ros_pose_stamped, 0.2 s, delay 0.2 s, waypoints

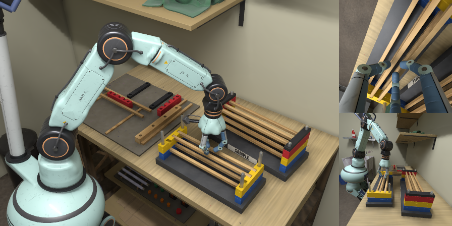R 351 -334 130, -7 -1 -100, 100 5 -7, 23, tips 0 -20 146, 16 10 146, -16 10 146. Base. Camera -426 -884 1033, 57 55 -61, 67 -74 -4
pose: {position: {x: 0.3512, y: -0.3341, z: 0.1298}, orientation: {x: -0.688, y: -0.725, z: 0.029, w: 0.021}}
gripper: {position: 0.0233}
thumb: {thumb_x: 0.0000, thumb_y: -0.0203, thumb_z: 0.1465}
index: {index_x: 0.0164, index_y: 0.0101, index_z: 0.1462}
middle: {middle_x: -0.0165, middle_y: 0.0100, middle_z: 0.1463}
base: {forward: 0.0000, left: 0.0000, turn_left: 0.000}

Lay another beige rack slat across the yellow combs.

pose: {position: {x: 0.3511, y: -0.3341, z: 0.1491}, orientation: {x: -0.688, y: -0.725, z: 0.029, w: 0.022}}
gripper: {position: 0.0238}
thumb: {thumb_x: 0.0000, thumb_y: -0.0202, thumb_z: 0.1468}
index: {index_x: 0.0176, index_y: 0.0100, index_z: 0.1461}
middle: {middle_x: -0.0167, middle_y: 0.0099, middle_z: 0.1460}
base: {forward: 0.0004, left: 0.0001, turn_left: 0.000}
